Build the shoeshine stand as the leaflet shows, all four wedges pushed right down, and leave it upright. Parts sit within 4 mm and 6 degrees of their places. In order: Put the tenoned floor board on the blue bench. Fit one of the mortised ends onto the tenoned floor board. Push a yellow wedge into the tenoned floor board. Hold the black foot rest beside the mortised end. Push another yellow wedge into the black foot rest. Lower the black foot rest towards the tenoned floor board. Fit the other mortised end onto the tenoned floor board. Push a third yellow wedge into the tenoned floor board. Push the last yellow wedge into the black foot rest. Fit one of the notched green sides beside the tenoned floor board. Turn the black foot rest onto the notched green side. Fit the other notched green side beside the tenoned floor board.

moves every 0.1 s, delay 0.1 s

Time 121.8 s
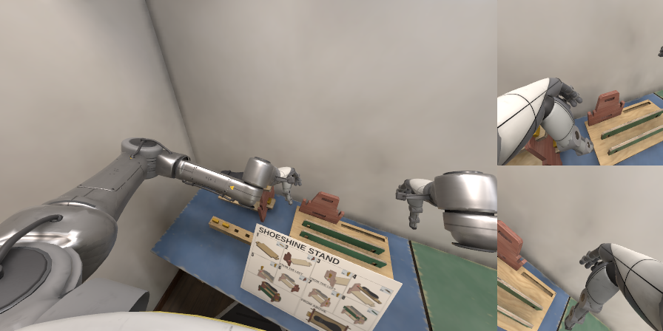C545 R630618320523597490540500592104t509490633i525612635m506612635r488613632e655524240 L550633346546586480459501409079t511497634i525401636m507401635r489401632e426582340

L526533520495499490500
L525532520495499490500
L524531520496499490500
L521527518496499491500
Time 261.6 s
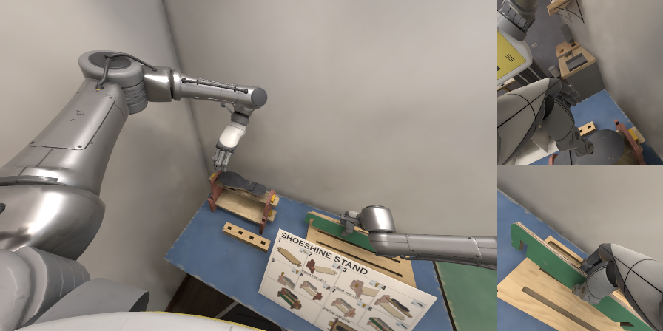C545 R607679326490597476539526589004t517540633i525560635m507560635r489558631e650567265 L481609368485599506539500592083t511499634i525399635m506399635r489399632e433532345

Rt500520492
Rt500520492
Rt500520492
Rt500520492
Rt500520492
Rt499520492
Rt499520492
Rt499520492
Rt499520492
Rt499520492
Rt499520492
Rt499520492
Rt499520492
Rt499520492
Rt499520492
Rt499520492
Rt499520492
Rt499520492
Rt499520492
Rt499520492
Rt499520492
Rt499520492
Rt499520492
Rt499520492
Rt499520492
Rt499520492i497486494
Rt499520492
Rt499520492
Rt499520492
Rt499520492
Rt499520492
Rt499520492
Rt499520492
Rt499520492
Rt499520492
Rt499520492
Rt499520492
Rt499520492
R496495500t499520492
R490487503501500499500t499520492
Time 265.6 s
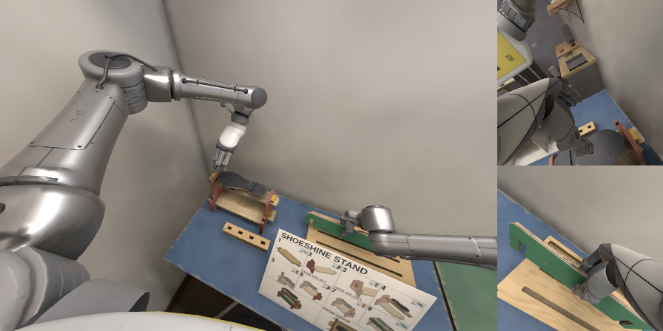C545 R607679326490597476539526589004t517540633i526560635m507560635r489559631e650567265 L481609368485599506539500592083t511499634i525399635m506399635r489399632e433532345

R482476506501500498500t499520492i496485493
R474466509502500498500t499520492
R469459511502499497500t499520492e493484519
R467456512502499497500t499520492i499485494e491482522
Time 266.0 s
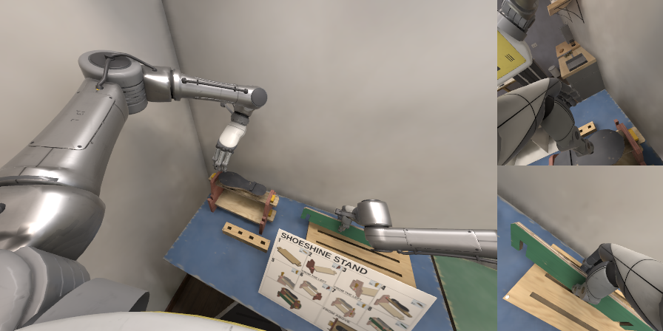C545 R600670329491597479539523589004t517540633i524560635m507560635r489558631e649564267 L481609368485599506539500592083t511499634i525399635m506399635r489399632e433532345

R466455512502499497500t499520492m499496498e489481524
R465456511502499497500t499520492e486481527
R464457510502499497500t499520492i497486494
R463458509501499497500t499520492
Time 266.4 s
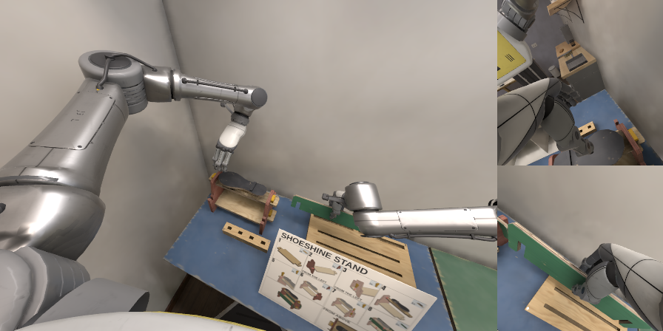C545 R587651335496598482539518590004t517539633i526559635m506560635r489559631e645555276 L481608368485599506539500592083t511499634i525399635m506399635r489399632e433532345

R461460508501500497500t499520492
R457462506501500498500t498520492e475484532 Le503501501
R455465504501499498500t498520493e472483533 Le503501501
R453468502t498520493e470484533
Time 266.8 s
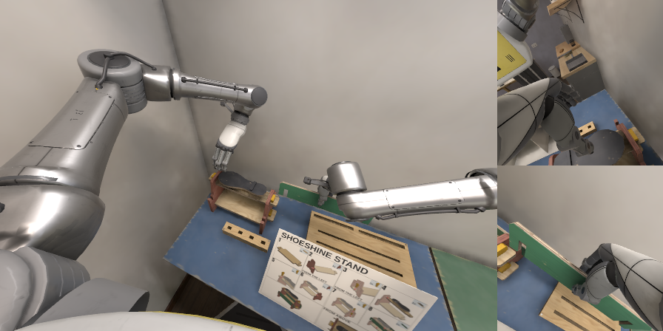C545 R570634338500599485540514591004t517539633i525559635m506560635r489558631e637548288 L481608368485599506539500592083t511499634i525399635m506399635r489399632e433532345

R452471500t498520493e466488532
R450474497t498520492e461488532
R448480495500499499500t498521492e458491532
R447487495t498520492e453497531
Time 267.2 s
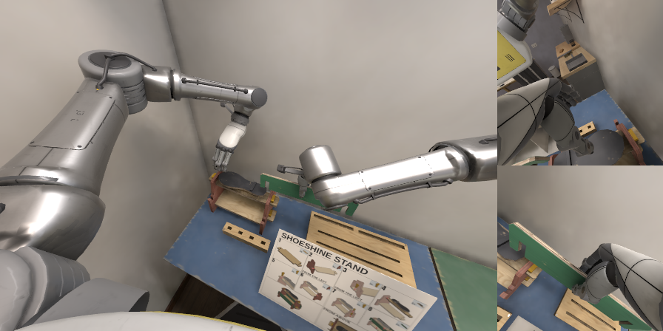C545 R550622339501599485539513591004t517539634i525559635m506560635r489558631e623543302 L481609368485599506539500592083t511499634i525399635m506399635r489399632e433532344

R446495496501499499500t498520492e452504529
R446503497503499499500t498520492e448508527
R447511498504499498500t498520492
R449519500504499497500t498520492
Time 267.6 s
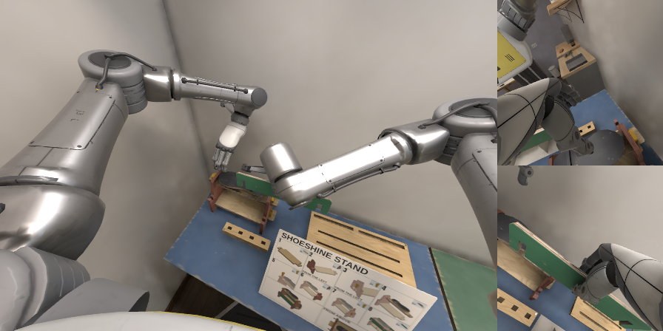C545 R527620338503599487538511592004t517539634i525559635m506560635r489558631e601543315 L481609368485599506539500592083t511499634i525399635m506399635r489399632e433532344

R452526501505499497500t498520492
R456530501506500497500t497520492m500496499e446526510
R458533501507500497500t497520492e446525506
R460535502507499497500t497520492e448528501
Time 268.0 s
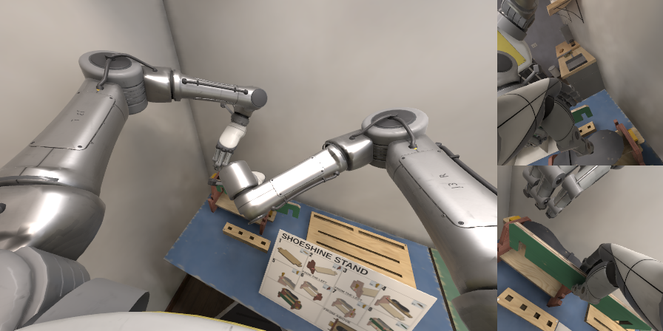C545 R506631339509599494538503593004t517539634i525559635m506560635r489558631e577553322 L481609368485599506539500592083t511499634i525399635m506399635r489399632e434532344

R461535504507499497500t497520492m500496498e451528497
R465535507506500498500t497520492e455527494
R473533511505500499500t497520492e465524493
R487524516504499500500t497520492
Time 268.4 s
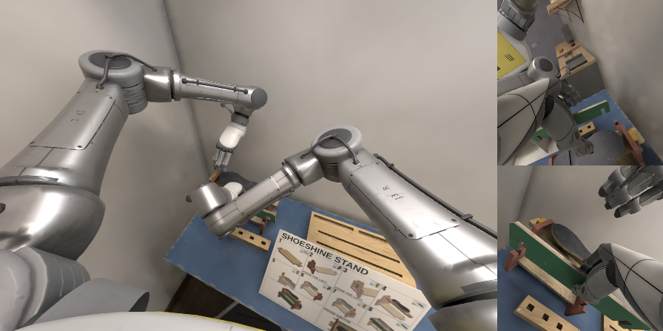C545 R489646341514599502537492592004t517539634i525559635m506559635r489558631e554564321 L482609368485599506539500592083t511499634i525399635m506399635r489399632e434532344

R498517517502499500500t497520492
R503512516t497520492e505518496
R503509512t497520492e507520496
R504505506t497520492e505512498
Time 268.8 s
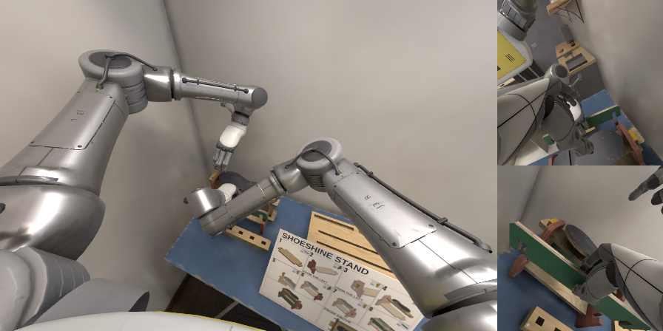C545 R485655349515599505537489592004t517539633i525559635m506559635r489558631e549571319 L482609368485599506539500592083t511499634i525399635m506399635r489399632e434532344

R502501501t497520492r501497499
Rt497520492
Rt497520492
R502499499t496520492
